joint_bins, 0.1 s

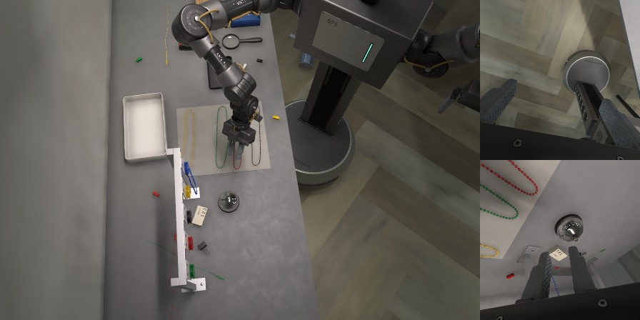R joints 105 26 -125 117 -46 -32 -1, 571 -158 166, 54 15 -83, 5 98 21, 24. L joints 8 147 24 119 -79 64 134, 300 387 549, 0 0 -100, 0 -100 0, 110. Torso joints 774. Base. Camera 987 115 1412, -30 -18 -93, -52 85 0

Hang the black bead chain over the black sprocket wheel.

126 126 127 125 128 140 115 56 128 128 128 128 128 128 128 255 128 128 128 128
